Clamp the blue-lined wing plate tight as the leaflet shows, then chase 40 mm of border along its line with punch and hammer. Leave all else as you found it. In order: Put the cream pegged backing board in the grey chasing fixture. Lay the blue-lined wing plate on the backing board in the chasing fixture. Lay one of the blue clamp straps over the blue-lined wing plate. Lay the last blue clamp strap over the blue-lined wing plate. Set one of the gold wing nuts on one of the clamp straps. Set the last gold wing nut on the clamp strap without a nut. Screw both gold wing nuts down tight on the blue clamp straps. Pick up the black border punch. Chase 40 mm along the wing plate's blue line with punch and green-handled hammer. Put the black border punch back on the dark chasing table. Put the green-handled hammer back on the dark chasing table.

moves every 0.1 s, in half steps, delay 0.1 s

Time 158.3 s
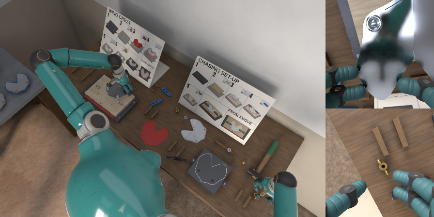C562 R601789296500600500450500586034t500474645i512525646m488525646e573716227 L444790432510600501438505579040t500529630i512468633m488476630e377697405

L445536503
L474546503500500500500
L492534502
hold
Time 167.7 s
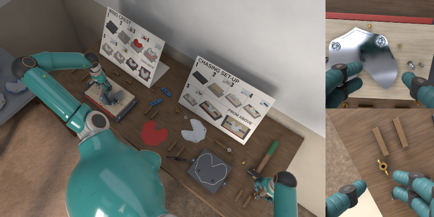C562 R601789296500600500450500586034t500474645i512525646m488525646e573716227 L414790435500600501422500563048t500535646i512470647m488470647e370689391

Lt500499500i500501500m500501500
L499502498t500497500i500502500m500502500
L504510491499496498500t500491499i500504499m500505499
L506518484499492496500t500499500i500499500m500499500
L507522481498490494500t500499500m500499500
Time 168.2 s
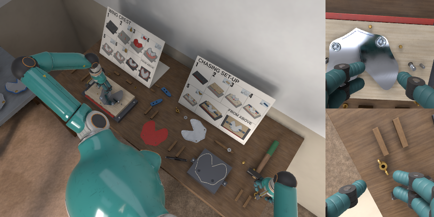C562 R601789296500600500450500586034t500474645i512525646m488525646e573716227 L414791434501600501422500562039t500530645i512474647m488473646e370689391

L507522481498490494500
L507522481498490494500
L507520481498490494500
L507520481496490495500
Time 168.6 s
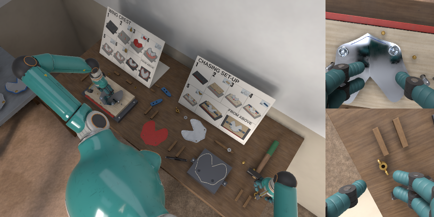C562 R601789296500600500450500586034t500474645i512525646m488525646e573716227 L416796430505600500417504556039t500529645i512472647m488473646e370689392

L506518484496492495500
L504510491
hold
hold
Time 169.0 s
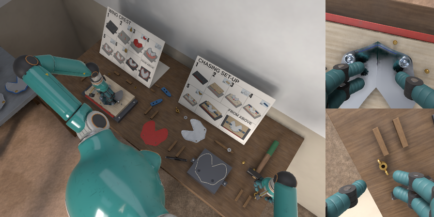C562 R601789296500600500450500586034t500474645i512525646m488525646e573716227 L417799426508600498414508551039t500529645i512472647m488473646e371689393

hold
L501502502
L501506502
L500508500
L500506500
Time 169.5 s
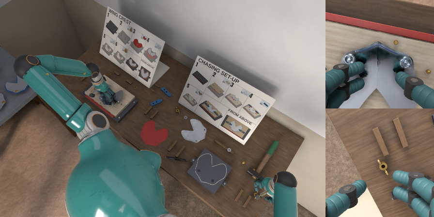C562 R601789296500600500450500586034t500474645i512525646m488525646e573716227 L417800426508600498414508551039t500529645i512472647m488473646e371689394

L500506500
L498508501
L498508501
L500500500t500501501
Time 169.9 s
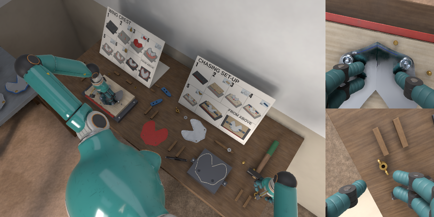C562 R601789296500600500450500586034t500474645i512525646m488525646e573716227 L417801427508600499414508551038t500528645i512472647m488473646e372690394

Lt500502501
hold
hold
hold
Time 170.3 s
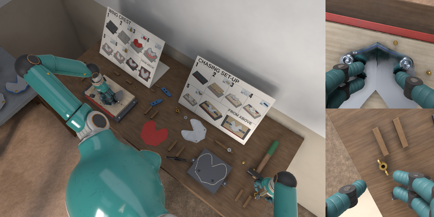C562 R601789296500600500450500586034t500474645i512525646m488525646e573716227 L417801426508600499414508551039t500529645i512472647m488473646e372690394

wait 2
L499502502500504500500
L495502505500510500500
L496502507500512500500
L496504507500510500500
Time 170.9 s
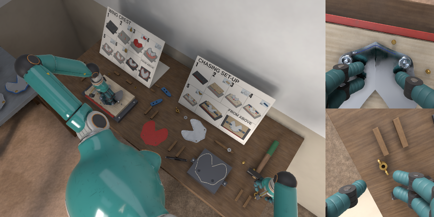C562 R601789296500600500450500586034t500474645i512525646m488525646e573716227 L416801427508600498416508554039t500529645i512472647m488473646e372690394

L495504505500510500500t500502500
L495502505500510500500t500502501
L495502505500510500500
L495504505500508500500t500502501
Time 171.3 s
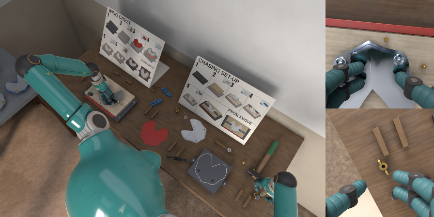C562 R601789296500600500450500586034t500474645i512525646m488525646e573716227 L416801428508600498421507560039t500529645i512472647m488473646e372690395

L495504504
L495504504
L495502504
L495502504t500503500
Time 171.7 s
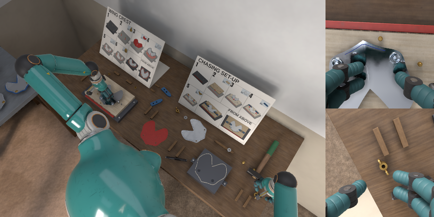C562 R601789296500600500450500586034t500474645i512525646m488525646e573716227 L415801429507600498423507563039t500528646i512472647m488473646e371690395

L499504502
hold
L500502500
hold
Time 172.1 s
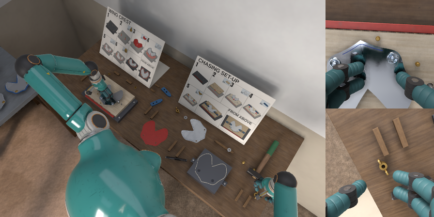C562 R601789296500600500450500586034t500474645i512525646m488525646e573716227 L414801429507600498423507563041t500530645i512472647m488473646e371690395

hold
L506480492504500507500t500501501
L516462483511500516500i500501500
L527468469513500517500t500499500
L535484457511500518500i500501500
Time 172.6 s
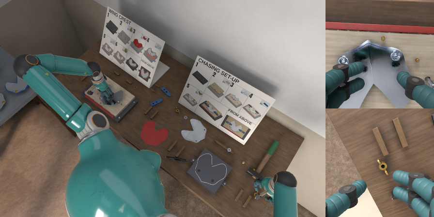C562 R601789296500600500450500586034t500474645i512525646m488525646e573716227 L416796427500600503423498564042t500531646i512472647m488473646e372688393

L539498454509498518500i500499500
L534504459511498516500t500499500i500499500
L521506477510498512500e534496532
L510508491506500507500e548474524
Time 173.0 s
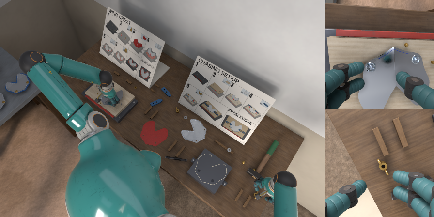C562 R601789296500600500450500586034t500474645i512525646m488525646e573716227 L424796418488599512424483562040t500530646i512472647m488473646e375689398

L504514493501500504500e549474519
L503514495501500504500e542482517
L503512497501500504500e534490515
L501508498e519494509
